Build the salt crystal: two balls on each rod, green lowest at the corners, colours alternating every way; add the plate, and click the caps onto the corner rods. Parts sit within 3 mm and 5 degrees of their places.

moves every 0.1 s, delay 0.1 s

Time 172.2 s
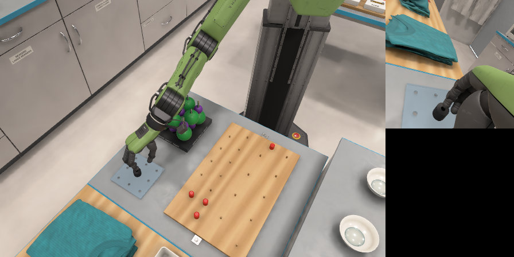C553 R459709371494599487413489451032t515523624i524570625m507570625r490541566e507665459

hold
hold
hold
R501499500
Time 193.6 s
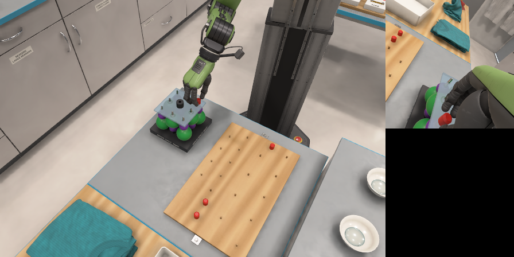C553 R503685417500600500430500429019t514530624i523564626m506564625r490542561e525661505

R500494500500501500500r500499504
R500484500500503500500
R496480489t501499500i500501499m500501500
R490484470500499501500r500500501
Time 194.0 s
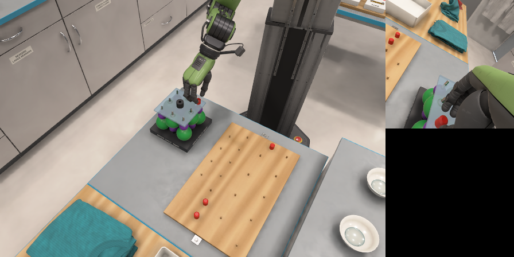C553 R503681417500600500428500431020t514530624i523564626m506564625r490541565e525661503

R486494454500495501500i500501500m500501500
R485503447500493501500
R487510446500492501500
R490514447499492500500
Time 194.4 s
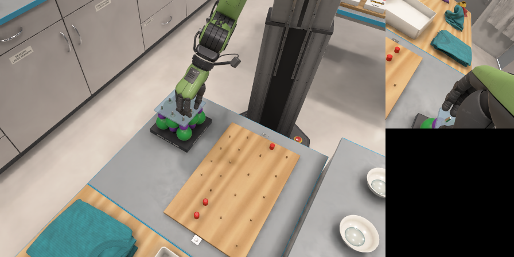C553 R497680397499600501433500426022t515529624i523565626m506565625r490541566e524662485

R493516447499491500500
R496517446499490501500
R501518446498489501500
R505519447498488501500
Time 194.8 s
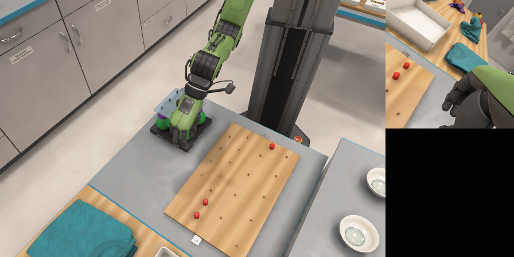C553 R494686377499600501442500418022t515529624i523565626m506565625r490541566e527659465

R510520449498488502500
R514521450497488502500
R519523452497487502500
R524526456497487503500
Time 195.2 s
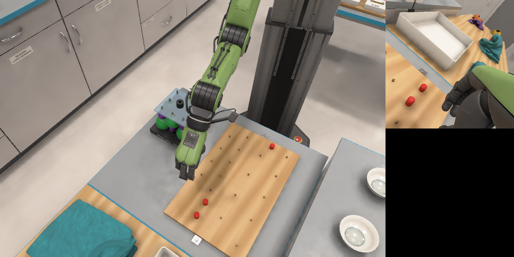C553 R499695352497600498460496409022t515529624i523565626m506565625r490541566e531652448

R523526467497489503500
R516524482498493502500
R509518493499496501500
R504509499
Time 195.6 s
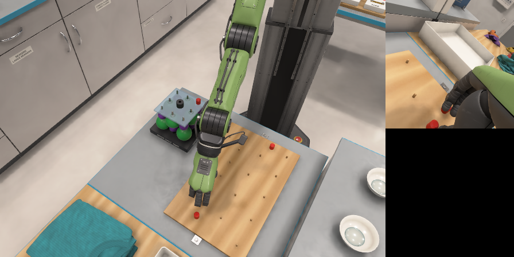C553 R507705340494600495473493404022t515529624i523565626m506565625r490541566e535644436

hold
R500501500
hold
hold
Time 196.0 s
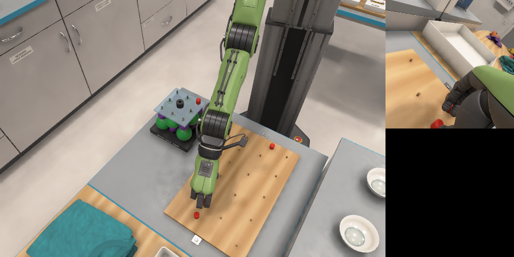C553 R507707340494600494474493404022t515529624i523565626m506565625r490541566e535643435

R500507501
R501513502
R501514501
R500511500t500504500i500495500m500496500
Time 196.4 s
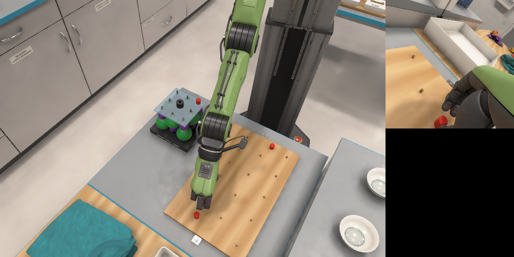C553 R507710340494600494474493404022t515529624i523565626m506565625r490541566e535642434

R500507500t500505500i500494500m500495500
R500503500i500494500m500495500
Rt500504500i500494500m500495500
Rt500504500i500494500m500495500
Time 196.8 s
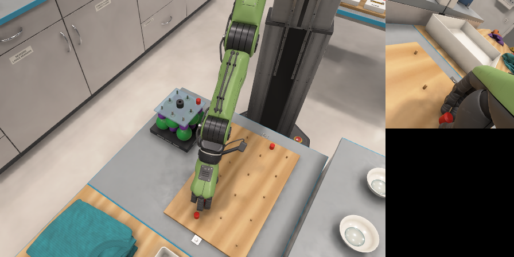C553 R507713340494600494474493404012t515533624i524560626m506560625r490541566e534641433

Rt500499500i500499499m500495500
Rt500503499i500497499m500499499
Rt500504499r500500498
Rr500500497
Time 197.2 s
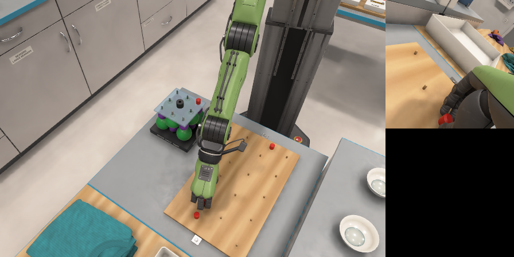C553 R507713340494600494474493404011t515532625i524557626m507557625r490541566e534641432

hold
R500499500r500500498
R500495500
R499489501
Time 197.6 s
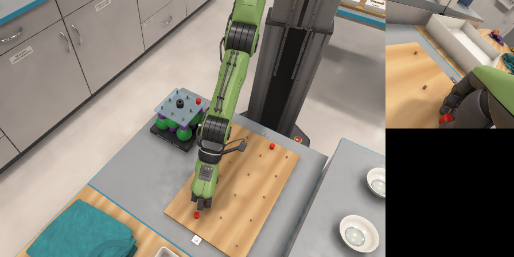C553 R508713340494600494474493404010t515533625i524557626m507558625r490541563e534641433

R498480505500501500500
R497473511500502500500
R495470521500504499500
R492470531500506499500
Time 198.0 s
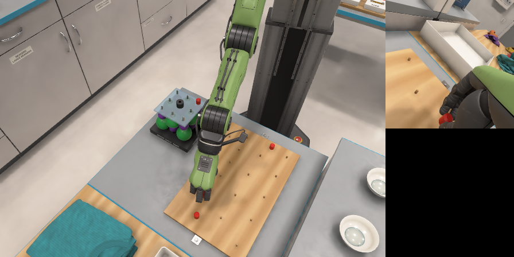C553 R506703344494600494472493404010t515533625i524557626m507558625r490541563e535646438

R490472539500508499500t502504499
R489474544500509499500
R488476548500511498500
R487478549500512498500
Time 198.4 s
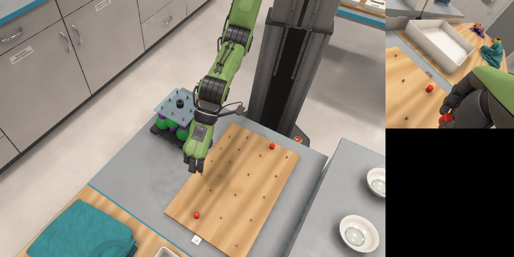C553 R503693358495600494462493408010t515533625i524557626m507558625r490541563e534656453

R486480550501513498500
R486482550501514498500
R486483550501515498500
R486485550501515499500
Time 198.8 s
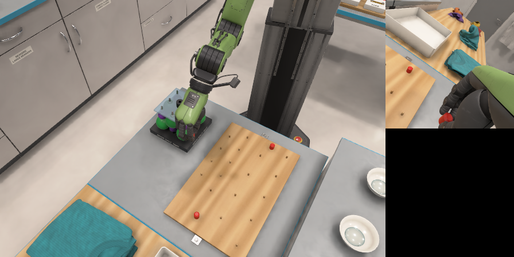C553 R498684379496600495445494417010t516533625i524558626m507558625r490541563e529661470

R486487552502516500500
R486489553502516500500
R486491553502516501500
R485494552502516502500
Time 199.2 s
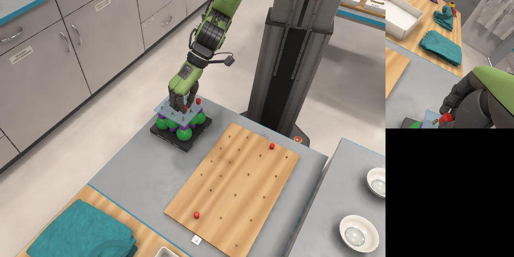C553 R492677404496600497426495433010t516533625i524558626m507558625r490541563e520660488

R485500552501515502500
R487506549501513503500
R491512536
R494515520
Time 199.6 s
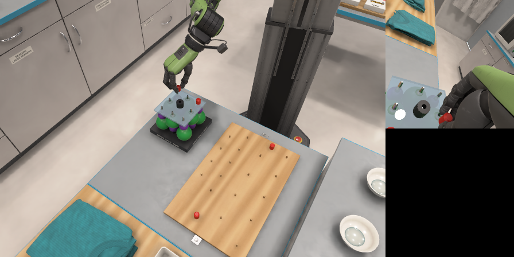C553 R486678425492600499414493449010t516533625i524558626m507558625r490541563e509652508

R497511508
hold
hold
hold
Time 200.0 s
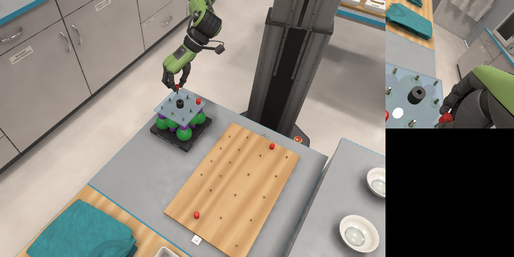C553 R485682429492600500414493449010t516533625i524558626m507558625r490541563e507649515

R501502500
R501504500501499500500
R501506500501498500500
R500506500500498500500
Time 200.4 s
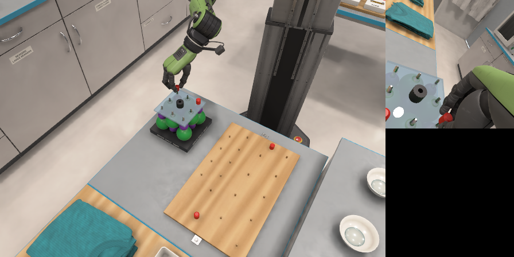C553 R485683429492600500415493448010t516533625i524558626m507558625r490541563e508649515

R500507500500497500500
R500507500500497500500
R501505500
hold
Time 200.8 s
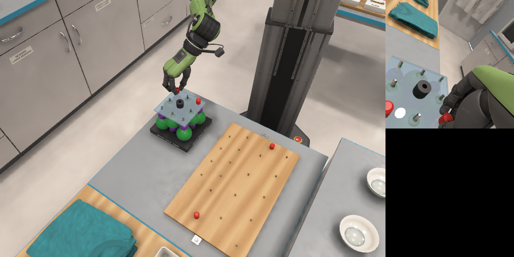C553 R485686429492600500417493445010t516533625i524558626m507558625r490541563e509649516

hold
hold
R500501500t500508498i498495498m500497499r500500499
R500501500500499500500t501512496i498493497m499495498r500501498
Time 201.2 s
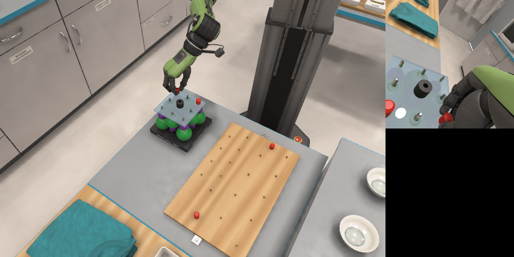C553 R485686429492600500417494445010t516533625i524558626m507558625r490541563e509649517

R500503500t501513496r500500497
R500505501500498500500r500500497
R500506501500498500500t502513495i499492497m500495498r500501497
R499507501500498500500t503515495i498491497m500494498r500501497
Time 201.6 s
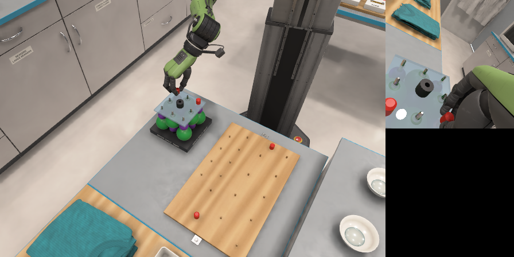C553 R486686429492600499418493443007t515535624i524557625m506557625r490541559e509649517

Rt503515495i498490497
Rt503515495m500493497r500501498
R499502500501501499500i498489496
R499499500501502499500m500492497
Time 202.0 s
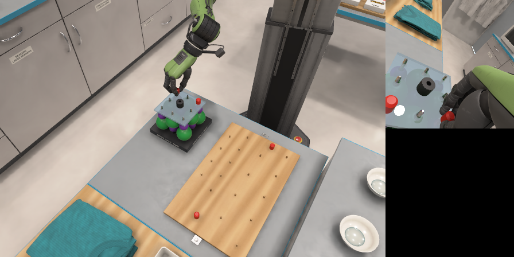C553 R486687429492600499419493442006t515536623i524557626m506558625r490542556e509649518

R499497500500503500500
R499496500500502500500
R500497500500501500500
hold
